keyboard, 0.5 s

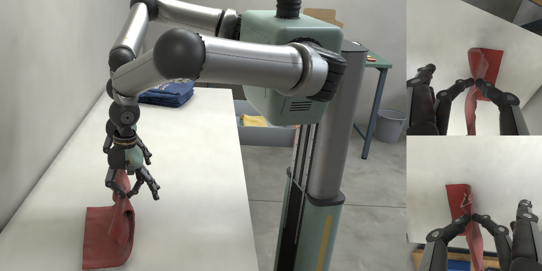R -225 618 1165, 0 100 0, 97 0 22, 1, tips 0 -15 143, 23 87 142, 0 3 146, -23 78 145. L -180 618 969, -1 100 -1, -97 -1 -24, 0, tips 0 12 143, 23 -78 145, 0 -6 145, -23 -87 142. Base. Camera 1625, 2 41 91, 100 -5 0

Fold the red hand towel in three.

R> d48 f44 w12 x1 L> d47 f45 w11 x1
